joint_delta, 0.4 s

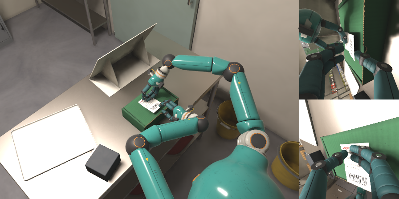R joints 132 69 -102 77 140 -60 124, 635 -146 94, 13 56 -82, -16 -80 -58, 3, tips 0 -11 145, 12 9 147, -12 10 147. L joints 130 15 -82 102 37 -107 102, 513 -151 115, 91 -1 -41, -41 12 -91, 20, tips 0 19 146, 12 -18 146, -12 -18 146. Torso joints 361. Base. Camera 30 428 1158, 43 -43 -79, -71 -71 0

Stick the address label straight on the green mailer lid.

R489495497496501498495520t500499500i500521506m500518504 L499498499494498503498501t500500500i500500500m500500500 B500500500
